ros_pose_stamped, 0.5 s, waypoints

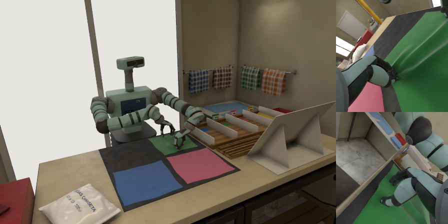R 412 111 8, 0 0 -100, 0 100 0, 44, tips 12 11 104, 18 67 105, 3 68 105. L 607 99 7, 0 -1 -100, 0 100 -1, 0, tips 14 -37 102, 18 -48 104, 3 -50 104. Base. Camera 1625 -439 589, -86 40 -31, 43 90 -5
right_pose: {position: {x: 0.4116, y: 0.1110, z: 0.0076}, orientation: {x: 0.000, y: 1.000, z: 0.001, w: 0.001}}
right_gripper: {position: 0.0442}
right_thumb: {thumb_x: 0.0124, thumb_y: 0.0107, thumb_z: 0.1044}
right_index: {index_x: 0.0176, index_y: 0.0674, index_z: 0.1053}
right_middle: {middle_x: 0.0033, middle_y: 0.0676, middle_z: 0.1051}
left_pose: {position: {x: 0.6067, y: 0.0992, z: 0.0068}, orientation: {x: 0.002, y: 1.000, z: -0.006, w: 0.002}}
left_gripper: {position: 0.0000}
left_thumb: {thumb_x: 0.0138, thumb_y: -0.0369, thumb_z: 0.1019}
left_index: {index_x: 0.0175, index_y: -0.0476, index_z: 0.1044}
left_middle: {middle_x: 0.0034, middle_y: -0.0502, middle_z: 0.1037}
base: {forward: 0.0000, left: 0.0000, turn_left: 0.000}

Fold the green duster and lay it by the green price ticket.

right_pose: {position: {x: 0.4121, y: 0.1109, z: 0.0047}, orientation: {x: -0.001, y: 1.000, z: 0.000, w: 0.000}}
right_gripper: {position: 0.0168}
right_thumb: {thumb_x: 0.0130, thumb_y: 0.0263, thumb_z: 0.1024}
right_index: {index_x: 0.0177, index_y: 0.0554, index_z: 0.1041}
right_middle: {middle_x: 0.0033, middle_y: 0.0586, middle_z: 0.1044}
left_pose: {position: {x: 0.6071, y: 0.0994, z: 0.0051}, orientation: {x: 0.001, y: 1.000, z: -0.006, w: 0.001}}
left_thumb: {thumb_x: 0.0147, thumb_y: -0.0458, thumb_z: 0.0980}
left_index: {index_x: 0.0170, index_y: -0.0399, index_z: 0.1015}
left_middle: {middle_x: 0.0035, middle_y: -0.0487, middle_z: 0.1031}
